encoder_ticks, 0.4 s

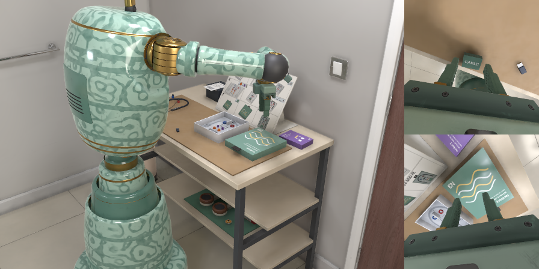R joints 94 47 -98 99 111 -94 -71, 509 -241 151, 0 -1 -100, -46 -89 0, 43. L joints 29 45 -62 135 81 -124 -53, 279 179 45, 0 1 -100, 20 -98 -1, 50. Torso joints 275. Base. Camera -641 -1323 844, 55 70 -45, 79 -62 -1
3112,2578,938,3174,3316,977,1238,43,2378,2565,1348,3585,2964,641,1442,50,275,0,0,2048

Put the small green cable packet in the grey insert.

3113,2579,937,3177,3313,977,1242,43,2369,2564,1347,3580,2944,653,1431,50,275,0,0,2048
